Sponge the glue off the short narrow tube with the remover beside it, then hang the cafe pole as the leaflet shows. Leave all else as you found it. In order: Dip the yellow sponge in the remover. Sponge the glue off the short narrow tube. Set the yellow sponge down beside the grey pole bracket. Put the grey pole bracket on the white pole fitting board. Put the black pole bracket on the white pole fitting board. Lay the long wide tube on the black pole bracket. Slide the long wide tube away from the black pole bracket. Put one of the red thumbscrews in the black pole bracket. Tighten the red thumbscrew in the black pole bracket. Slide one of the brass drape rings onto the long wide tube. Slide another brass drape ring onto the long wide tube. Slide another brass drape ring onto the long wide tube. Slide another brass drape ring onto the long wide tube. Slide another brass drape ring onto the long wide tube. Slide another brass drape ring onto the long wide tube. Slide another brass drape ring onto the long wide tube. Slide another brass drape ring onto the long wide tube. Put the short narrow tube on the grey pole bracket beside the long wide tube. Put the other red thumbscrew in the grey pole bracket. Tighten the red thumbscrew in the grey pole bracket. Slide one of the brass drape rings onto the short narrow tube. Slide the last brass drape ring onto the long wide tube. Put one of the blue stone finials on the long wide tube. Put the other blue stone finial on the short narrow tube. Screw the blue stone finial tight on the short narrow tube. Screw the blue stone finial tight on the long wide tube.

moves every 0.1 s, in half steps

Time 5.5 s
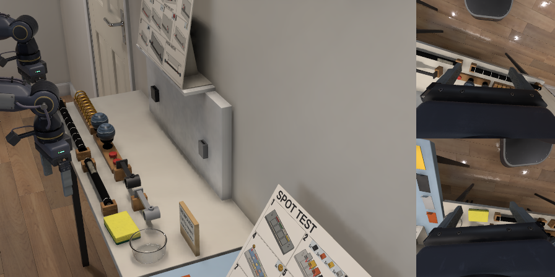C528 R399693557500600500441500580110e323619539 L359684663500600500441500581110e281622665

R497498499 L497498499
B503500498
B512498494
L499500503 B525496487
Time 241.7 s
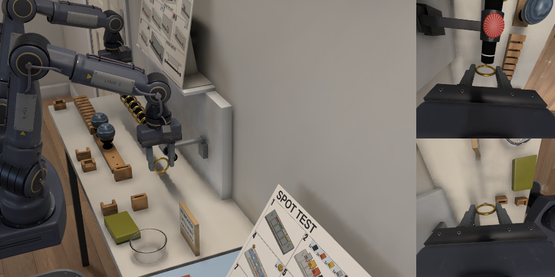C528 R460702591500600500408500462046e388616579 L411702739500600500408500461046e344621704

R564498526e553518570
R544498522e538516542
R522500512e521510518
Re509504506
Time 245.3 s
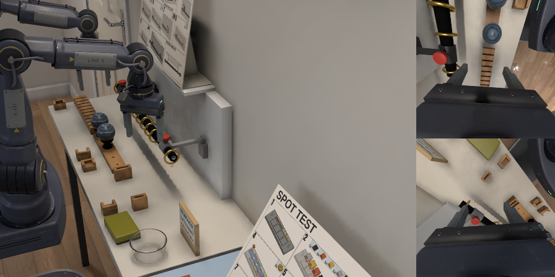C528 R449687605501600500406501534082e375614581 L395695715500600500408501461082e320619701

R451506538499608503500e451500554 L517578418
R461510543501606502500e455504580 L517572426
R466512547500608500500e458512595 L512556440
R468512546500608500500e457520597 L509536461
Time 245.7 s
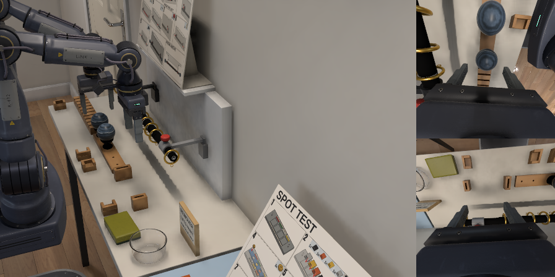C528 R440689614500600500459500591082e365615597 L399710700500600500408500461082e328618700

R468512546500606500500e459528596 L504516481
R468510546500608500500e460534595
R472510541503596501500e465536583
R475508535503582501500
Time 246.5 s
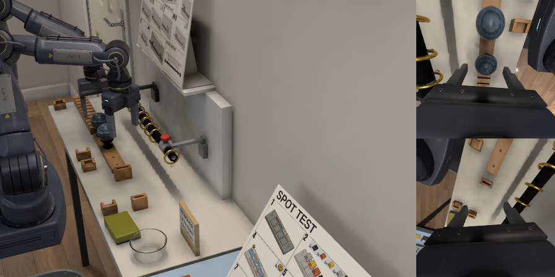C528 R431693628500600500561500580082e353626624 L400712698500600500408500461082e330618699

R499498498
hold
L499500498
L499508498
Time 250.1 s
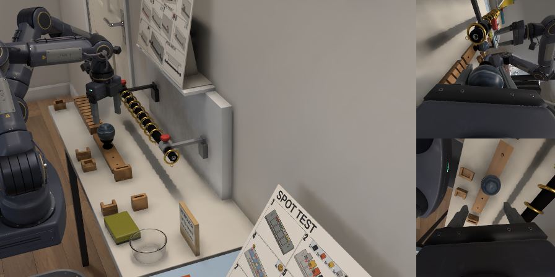C528 R411703669500600500561500579082e342637634 L396699736521526406471409469059e345641734

R476550553 L573506534450466515500e496582569
R483548537 L568508526456470513500e501570551
R487534520 L553506514469478510500e497550533
R494516506 L533500496484488505500e494524518
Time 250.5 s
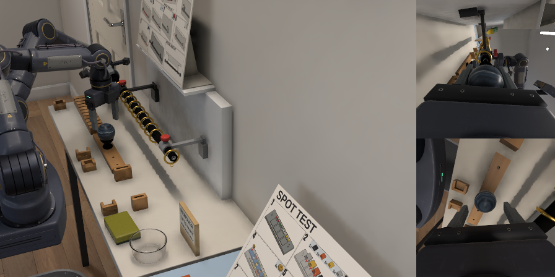C528 R408712677500600500561500579082e340643639 L409701742538501407483402492059e344655745

L518498484495494503500e494506506
L507498484
hold
hold
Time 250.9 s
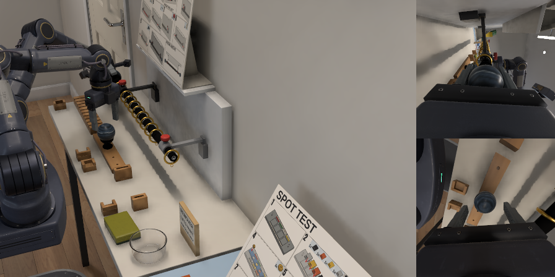C528 R408712677500600500561500579082e340643639 L410701740539500408484402493059e343656746

hold
hold
hold
R500498496
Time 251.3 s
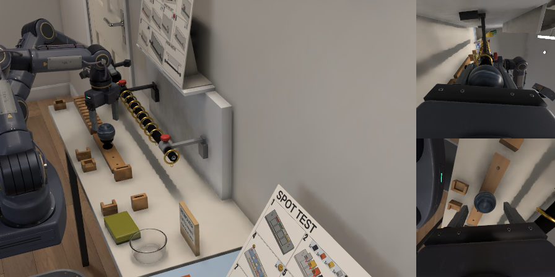C528 R408712677500600500561500579082e340643639 L410701740539500408484402493059e343656746

hold
hold
R498510497
R498524497
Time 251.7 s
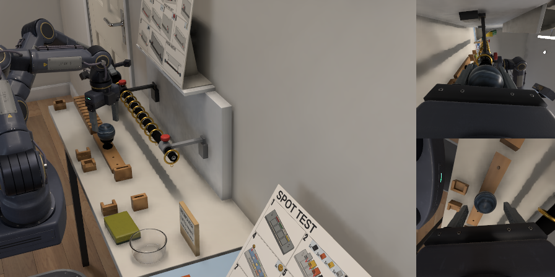C528 R408714676500600500561500579082e340643639 L410701740539500408484402493059e343656746

R499540498
R499552498
R498560497
R498558497
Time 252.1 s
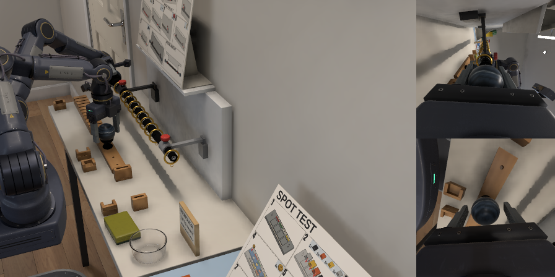C528 R408725676500600500561500579082e340646642 L410701740539500408484402493059e343656746

R498546497e499520517
R499530498502498499468e498516513
hold
R499502498500500500500
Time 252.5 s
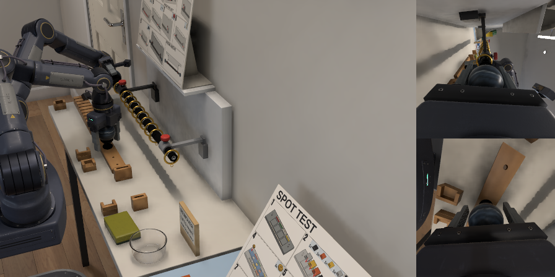C528 R408731676500600500560500580072e340649644 L410701740539500408484402493059e343656746

hold
hold
hold
R498496497
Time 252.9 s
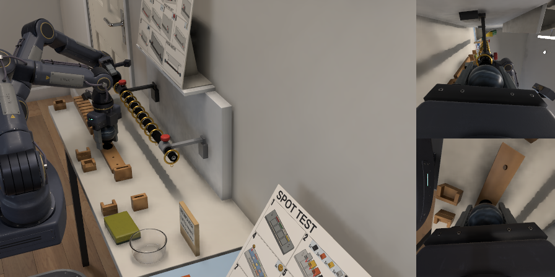C528 R408731677500600500560500580059e340649644 L410701740539500408484402493059e343656746

R498482497
R501460497
R502426496
R503398489503500501500e503464470
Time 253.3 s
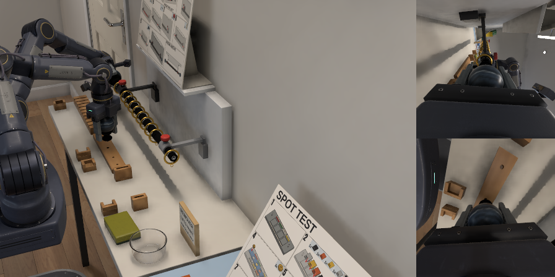C528 R408720676500600500560500580059e340645641 L410701740539500408484402493059e343656746

R512394467508500505500e511454460
R527408441511502507500
R545430410518502510500
R553454392521502511500
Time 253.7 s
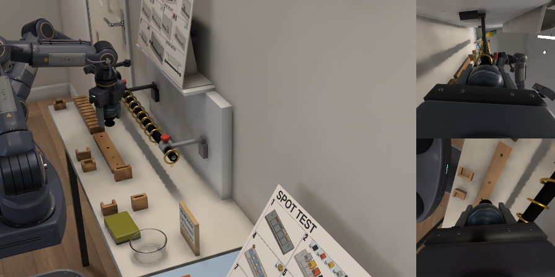C528 R415703662494599511561495579059e345634630 L410701740539500408484402493059e343656746

R557466380525502513500e561438431
R556472382525502513500e569448433
R557476380527502514500e580450424
R555480381530502514500e587458417
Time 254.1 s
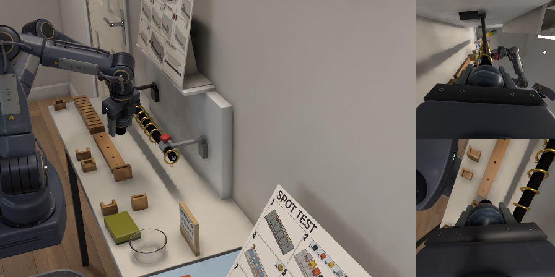C528 R428697637485594531564485576059e359621614 L410701740539500408484402493059e343656746

R556486378534502517500
R553492380537502517500
R543496395534502517500
R536498410534504517500e593508445
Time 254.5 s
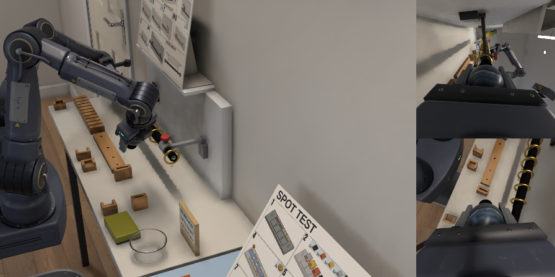C528 R438696613474580554567475569059e381616594 L410701739539501408484402493059e343656746

R534500418531504516500e595520471
R535502419531502516500e602530474
R535504419531502516500e607540471
R532504423531504516500e605548472
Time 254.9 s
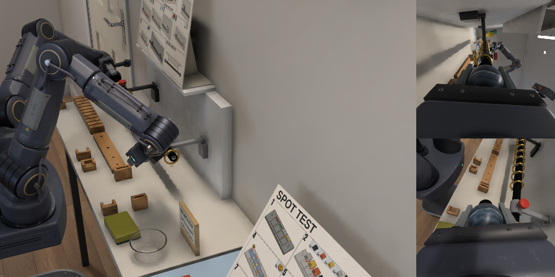C528 R446697597467561572572468561059e402622587 L410701740539501408484402493059e343656746

R533504444528504515500e593550475
R535504462527502514500e577548464
R534506474525502513500e553538434
R534506474525504513500e535534405
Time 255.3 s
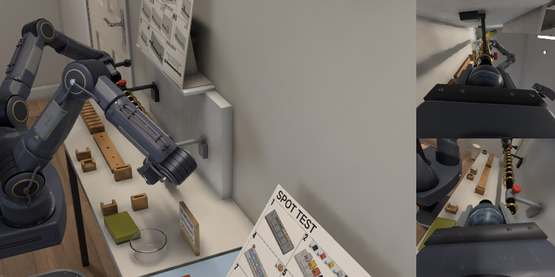C528 R453698590462544581576465554059e419632578 L410701740539500408484402493059e343656746

R538504481527504514500e528538393
R546504498530504514500e531552398
R552506512531504516500e535564412
R556506517531504516500e537574423
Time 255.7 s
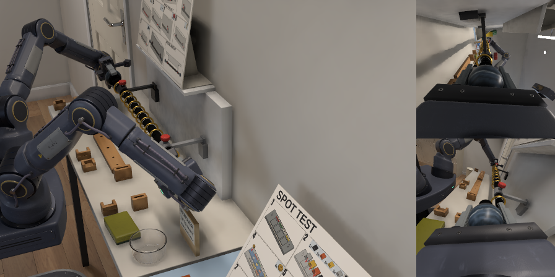C528 R464700589460518590582463544059e425642557 L410701739539501408484402493059e343656746

R551506518530504514500e535574438
R544504522527504514500e531568455
R522502524517502508500e517540475
R502498522507502503500e504512491
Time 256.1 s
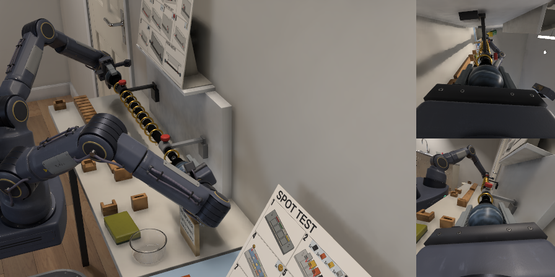C528 R471701593461500592585462536059e431655547 L410701739539501408484402493059e343656746

hold
R498498504
hold
hold
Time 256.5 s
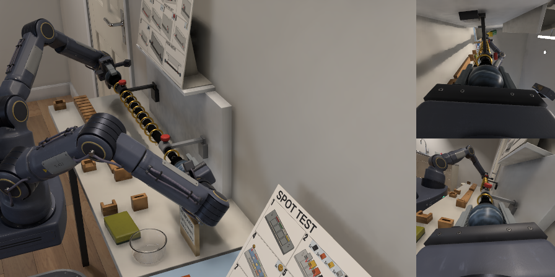C528 R471701594461500592586462536059e431655547 L410701739539501408484402493059e343656746

hold
hold
R497498502
hold
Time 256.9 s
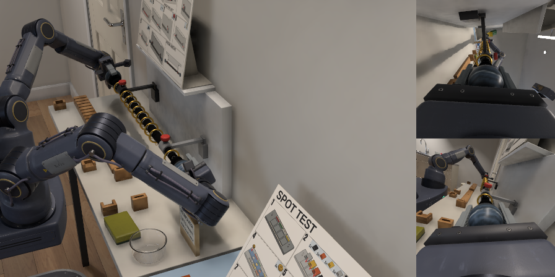C528 R471701594461500592586463536059e431655547 L410701739539501408484402493059e343656746

hold
hold
R495496503 L501498494
R493496507e496498493 L502498492
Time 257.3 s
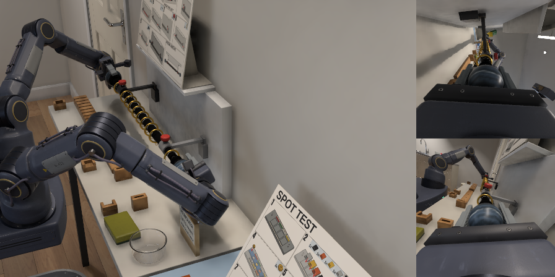C528 R471701595461500592586463536059e430655547 L410701739539500408484402493059e343656746

R494496509e495500489 L501498490500502500500
R496498505e496502490 L502498492
R496498505e497502492 L502498492
R496498505498500501500e496504490 L500496493501500497500
